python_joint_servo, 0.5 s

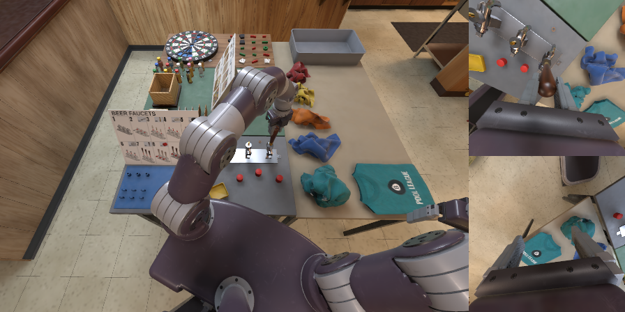R joints 43 25 -6 119 0 41 -43, 323 -433 360, 0 0 -100, 0 100 0, 94. L joints -12 47 23 62 0 48 -120, 555 85 239, 1 0 -100, 74 -67 1, 33. Torso joints 918. Base. Head 25 60. Camera 4 27 921, 45 21 -87, 42 -91 0
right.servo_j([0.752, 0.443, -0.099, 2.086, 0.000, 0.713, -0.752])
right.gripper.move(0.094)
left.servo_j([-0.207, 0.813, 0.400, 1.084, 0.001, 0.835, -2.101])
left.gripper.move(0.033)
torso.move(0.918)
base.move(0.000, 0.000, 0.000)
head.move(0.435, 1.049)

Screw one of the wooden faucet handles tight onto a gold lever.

right.servo_j([0.752, 0.442, -0.099, 2.086, 0.001, 0.713, -0.753])
left.servo_j([-0.209, 0.809, 0.405, 1.090, 0.003, 0.821, -2.904])
left.gripper.move(0.043)
